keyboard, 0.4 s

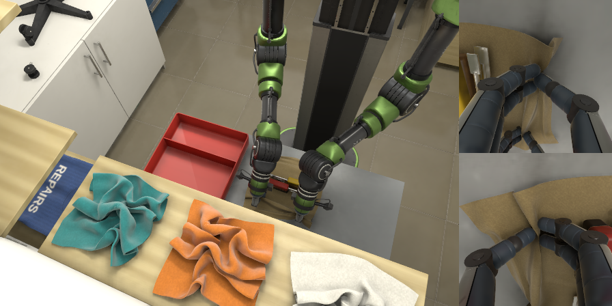R 17 1167 454, -1 100 -2, 38 3 92, 3, tips 0 -9 143, 12 11 145, -12 11 145. L 156 1137 385, 1 100 2, -38 2 -93, 0, tips 0 7 146, 12 -3 148, -12 -5 148. Base. Camera 1183, -7 88 48, 100 8 0

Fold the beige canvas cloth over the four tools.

R> a1 r4 z9 thumb 0 -9 2 index 0 8 1 middle 0 7 1
